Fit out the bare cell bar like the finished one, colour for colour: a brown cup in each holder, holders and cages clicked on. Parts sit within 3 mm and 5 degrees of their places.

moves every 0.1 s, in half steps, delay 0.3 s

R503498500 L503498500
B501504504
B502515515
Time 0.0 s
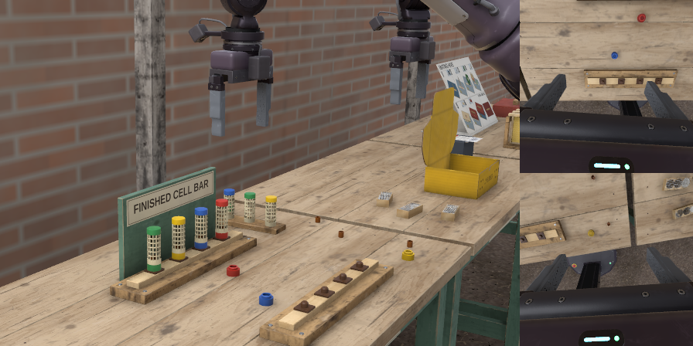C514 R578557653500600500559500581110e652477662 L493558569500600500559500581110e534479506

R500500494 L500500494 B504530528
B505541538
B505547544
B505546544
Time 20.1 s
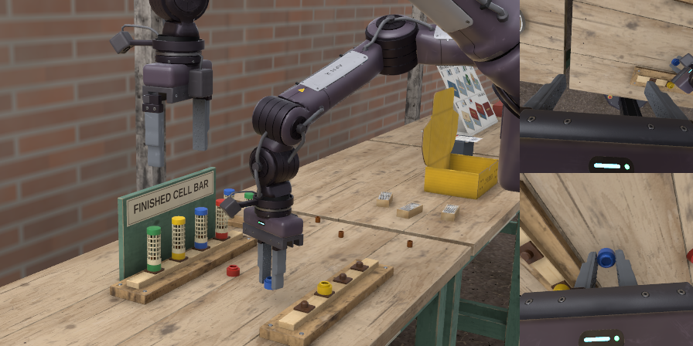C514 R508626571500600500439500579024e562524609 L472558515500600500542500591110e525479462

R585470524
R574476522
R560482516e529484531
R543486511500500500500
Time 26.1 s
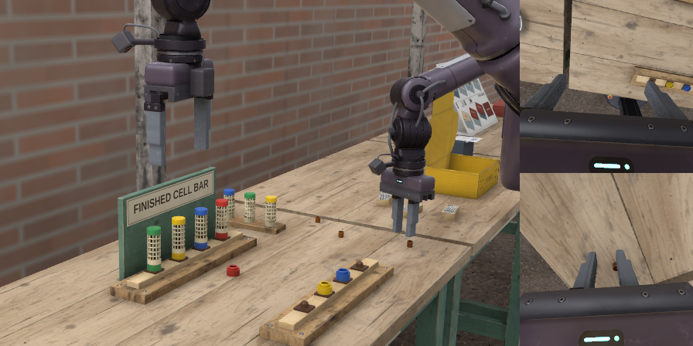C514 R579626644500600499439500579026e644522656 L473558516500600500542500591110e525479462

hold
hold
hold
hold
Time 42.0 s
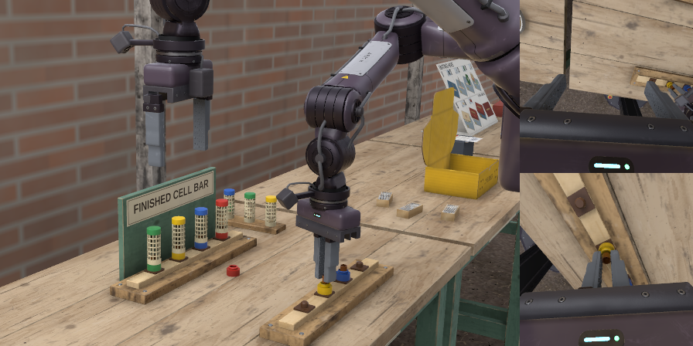C514 R530622564500600500439500579012e567520619 L472558516500600500542500591110e525479462

hold
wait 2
R504498501500500500514
hold
hold
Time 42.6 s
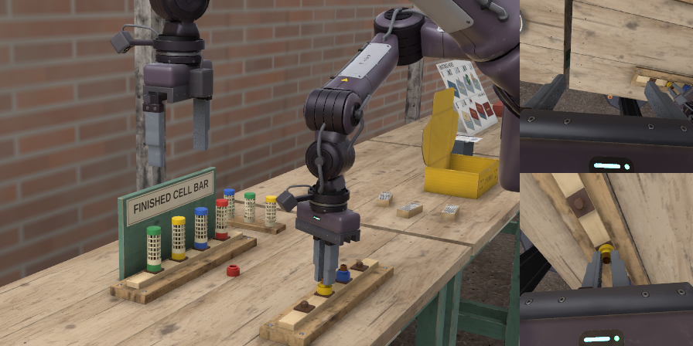C514 R530623564500600500438500579012e567521619 L472558516500600500542500591110e525479462

hold
hold
hold
R501492501
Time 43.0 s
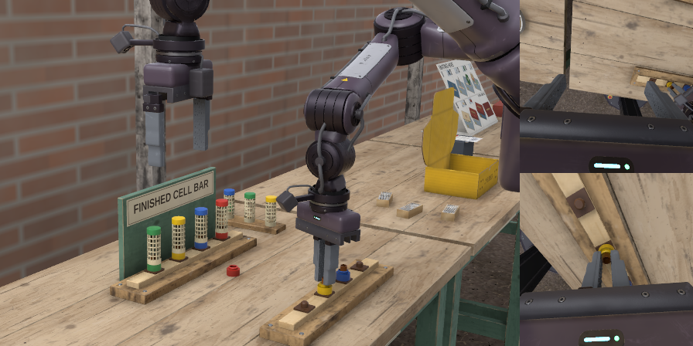C514 R530623564500600500438500579017e567521619 L472558516500600500542500591110e525479462

R501482501
R510470515500500500516
R525462543e527470541
R538466570e545470560
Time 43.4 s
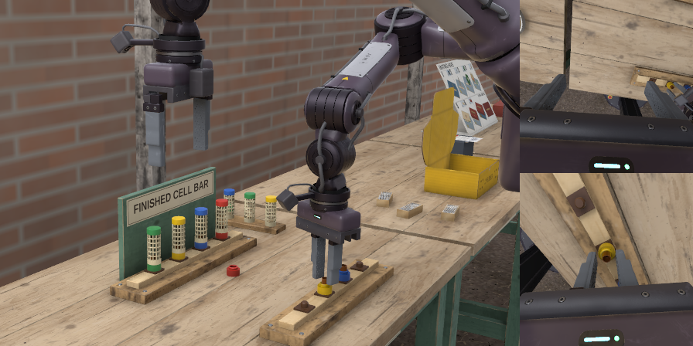C514 R530622564500600500438500579026e567521619 L472558516500600500542500591110e525479462

R548484588e558482570
R552496598e568490571
R552500598e575492567
R552502598e579494560
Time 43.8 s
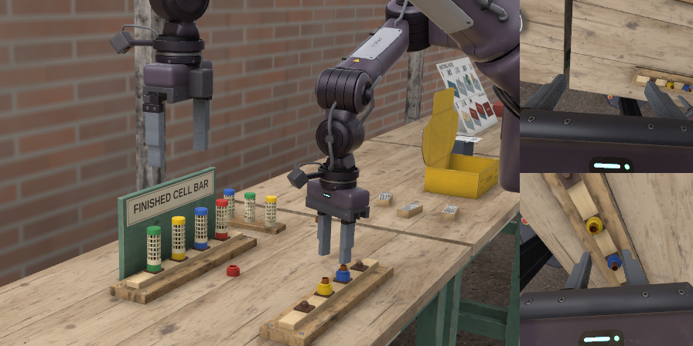C514 R534615572500600500438500579042e573515628 L472558515500600500542500591110e525480462

R552500598e584494557
R551500597
R552502595
R554502597
